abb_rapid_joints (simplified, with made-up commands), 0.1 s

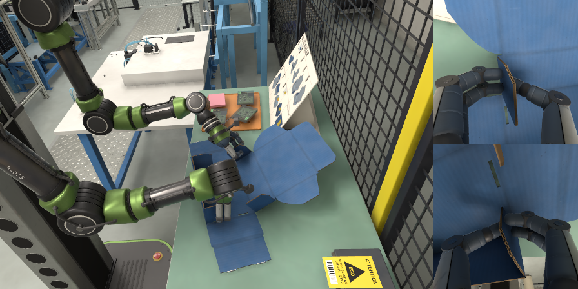R joints -9 13 87 40 -97 106, 517 -81 26, -11 -1 -99, 1 -100 1, 0, tips 0 -6 128, 12 7 129, -12 14 132. L joints 1 -1 100 44 -68 70, 592 160 47, 61 1 -79, 2 -100 0, 1, tips 0 7 129, 12 -12 130, -12 -9 130. Torso joints 663. Base. Camera 577 -667 788, -7 77 -64, 100 0 -10
T_ROB_R: MoveAbsJ [-8.8,13.2,86.6,40.1,-97.0,106.4], v10, fine, tool0;
T_ROB_R: g_MoveTo 0.0;
T_ROB_R: Set_thumb [0.0,-6.2,128.3];
T_ROB_R: Set_index [11.5,6.6,129.2];
T_ROB_R: Set_middle [-11.5,13.7,131.9];
T_ROB_L: MoveAbsJ [1.1,-1.3,100.2,43.7,-68.3,70.4], v10, fine, tool0;
T_ROB_L: g_MoveTo 0.6;
T_ROB_L: Set_thumb [0.0,7.1,129.3];
T_ROB_L: Set_index [11.5,-12.1,130.1];
T_ROB_L: Set_middle [-11.5,-9.0,130.3];
Set_torso [662.8];
Set_base [0.0,0.0,0.0];

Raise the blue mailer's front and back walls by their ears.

T_ROB_R: MoveAbsJ [-8.8,13.6,85.6,40.4,-96.2,106.3], v40, fine, tool0;
T_ROB_R: Set_thumb [0.0,8.1,118.0];
T_ROB_R: Set_index [11.5,-3.5,123.5];
T_ROB_R: Set_middle [-11.5,-10.0,115.0];
T_ROB_L: MoveAbsJ [0.8,-1.2,97.9,46.8,-63.2,63.7], v150, fine, tool0;
T_ROB_L: g_MoveTo 0.0;
T_ROB_L: Set_thumb [0.0,-10.1,115.0];
T_ROB_L: Set_index [11.5,4.9,120.2];
T_ROB_L: Set_middle [-11.5,5.8,122.5];
